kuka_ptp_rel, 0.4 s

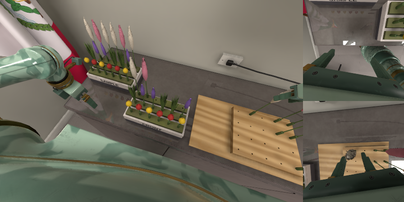R joints 67 69 -69 96 96 -79 40, 520 -411 220, 34 6 -94, 16 -99 -1, 47. L joints -36 76 26 139 101 -102 59, 277 373 203, 6 -1 -100, -24 -97 0, 110. Torso joints 382. Base. Camera 115 21 637, 48 16 -86, 31 -95 0

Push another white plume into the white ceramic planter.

R: PTP_REL {A1 0.32, A2 -2.82, A3 -0.07, A4 -3.38, A5 -0.84, A6 -0.33, A7 -0.09}
L: PTP_REL {A1 0.09, A2 0.16, A3 -0.16, A4 -0.07, A5 -0.02, A6 0.15, A7 0.00}
